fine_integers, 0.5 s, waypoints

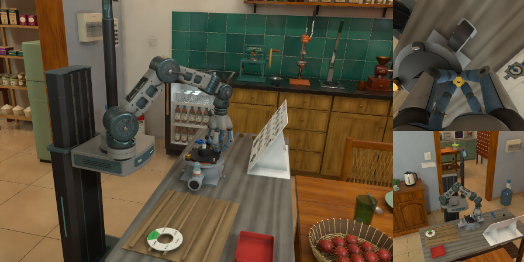R 463 197 119, 0 -1 -100, 100 0 0, 20, tips 0 -19 157, 20 0 156, 0 20 157, -19 0 157. Base. Camera 816 -1187 705, -30 89 -34, 94 33 3
46331,19674,11859,22219,22159,-131,1995,0,-1896,15674,2008,0,15615,0,1999,15665,-1896,0,15656,0,0,0

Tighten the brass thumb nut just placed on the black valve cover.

46371,19869,12020,30912,5668,-31,571,0,-1120,15338,754,0,14969,0,730,15071,-686,0,15059,19,4,10
